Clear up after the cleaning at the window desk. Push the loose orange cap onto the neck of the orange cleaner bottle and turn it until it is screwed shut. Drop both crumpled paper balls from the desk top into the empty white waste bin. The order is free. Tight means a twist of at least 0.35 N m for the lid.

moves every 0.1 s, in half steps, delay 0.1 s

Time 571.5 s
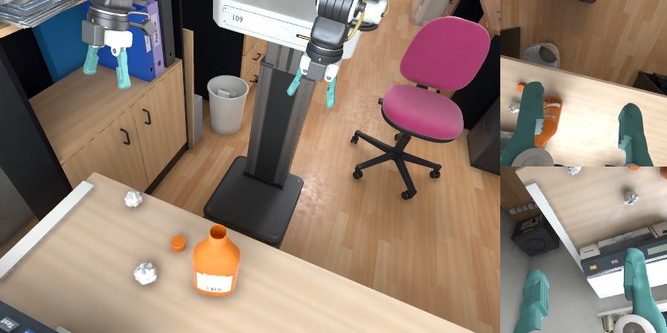C547 R438591389485594470589500454072e479498460 L543596395500600500592500462072e568488443

R500540504e500544500 L500542502e500544500
R502542502e500546498 L502544502e500546498
R502544502e500548498 L502546502e500546498
R502544502e498548498 L502544502e500546498
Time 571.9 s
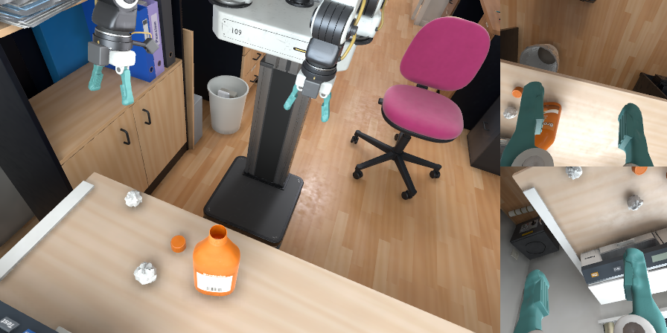C547 R438602389485594470589500454072e479507460 L543606395500600500592500462072e568497443

R500542502e500546500 L500540502e500544500
R500542502e500546498 L500542502e500544500
R502540502e500546500 L500542502e500544500
R502544502e500546498 L502544502e500546498
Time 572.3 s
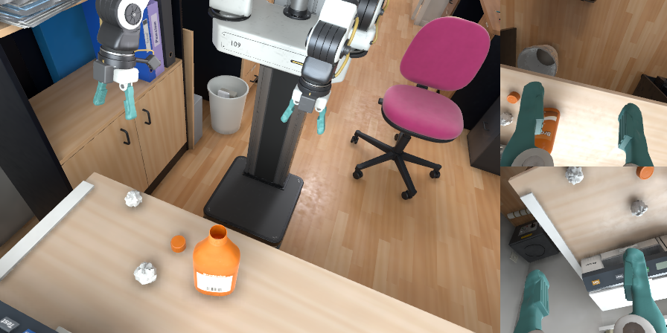C547 R438611389485594470589500454072e479516460 L543615395500600500592500462072e568506443

R502542502e500546498 L502542502e500544500
R500542502e500546500 L502542502e500544500
R500544502e498546500 L500544502e498546498
R500542502e498546498 L500544502e498544498
